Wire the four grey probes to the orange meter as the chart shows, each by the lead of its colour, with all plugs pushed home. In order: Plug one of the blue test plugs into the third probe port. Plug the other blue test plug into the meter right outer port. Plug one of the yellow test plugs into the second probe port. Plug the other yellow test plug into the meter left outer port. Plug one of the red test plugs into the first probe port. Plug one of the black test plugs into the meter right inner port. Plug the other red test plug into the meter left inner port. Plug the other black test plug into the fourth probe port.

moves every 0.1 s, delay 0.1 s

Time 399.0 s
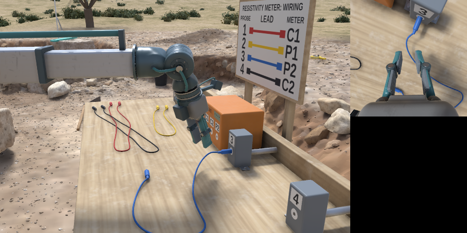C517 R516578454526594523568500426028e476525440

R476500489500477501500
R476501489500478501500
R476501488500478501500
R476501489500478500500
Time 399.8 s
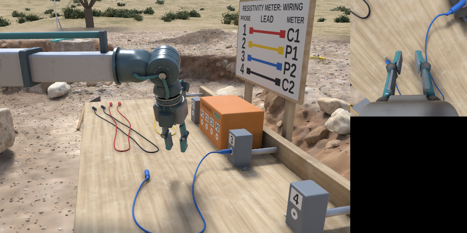C517 R501578446511594533595500470028e470526429

R476505489500478501500
R476507488500478501500
R477508489500478500500
R477509490500478500500
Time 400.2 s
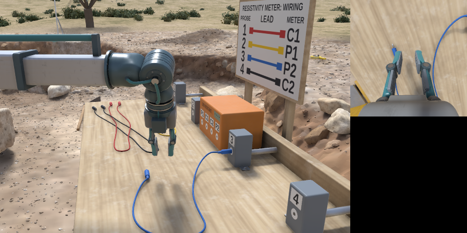C517 R491580442500594534600500500028e466528424

R480509491500482500500
R484509493500488500500
R490506495500494500500
hold
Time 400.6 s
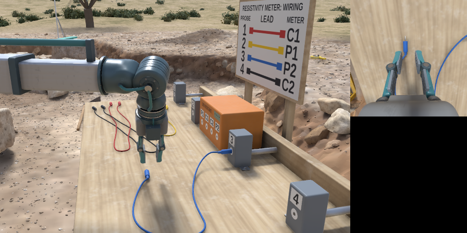C517 R484584439493594534598500520028e463530422

hold
hold
R499509503500502501500
R498518506500504500500
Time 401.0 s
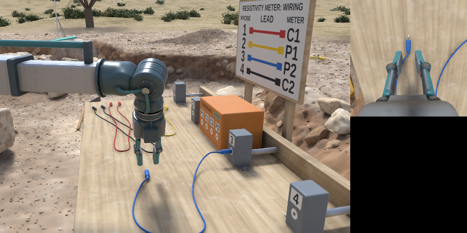C517 R484584438493594534598500520028e463531422

R498525509500506500500
R498524509500505500500
R498520507500504500500
R499515506
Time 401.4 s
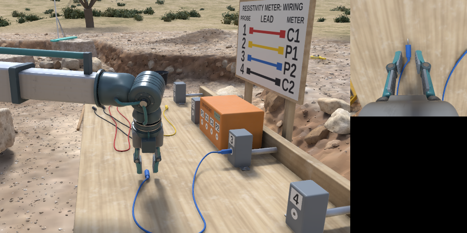C517 R483593441495594534599500515028e461538424

R499509504
R499505502
hold
R500501500
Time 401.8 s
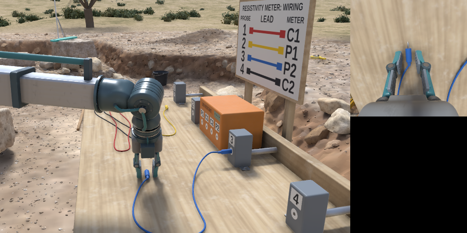C517 R483595442495594534599500514028e460540425

R500500500500500500472
hold
R500500500
hold
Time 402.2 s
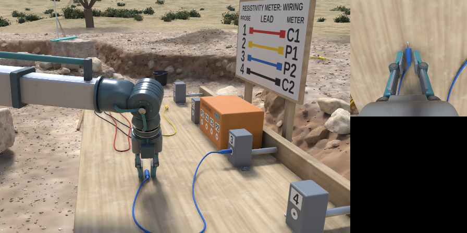C517 R483595442495594534599500514014e460540425

hold
hold
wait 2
R502491503500501500500
R505482507500504500500
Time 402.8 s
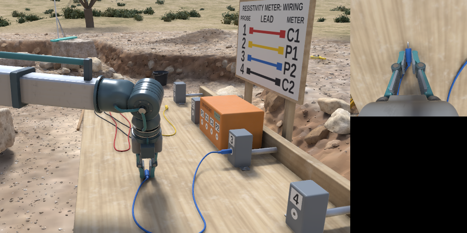C517 R483595442495594534599500514012e460540425

R508475512500511500500
R510474516500517500500
R513476519500521500500
R515480522500523500500
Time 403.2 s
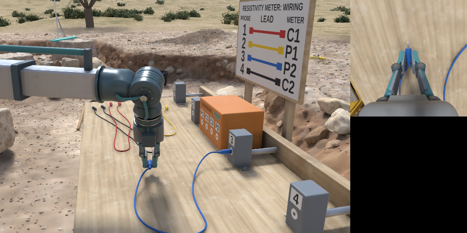C517 R485587447500594534600500500012e460532430

R516484524500523500500
R517488526500523500500
R518492526500523500500
R519495527500523500500
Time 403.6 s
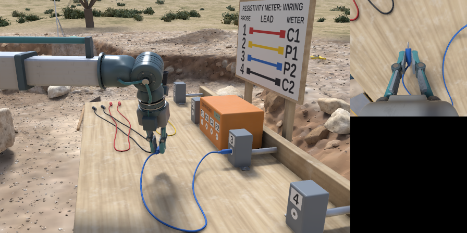C517 R491581455509594533596500472012e461528438

R519497527500523500500
R518498528501523499500
R518499528501523499500
R519500528500523499500
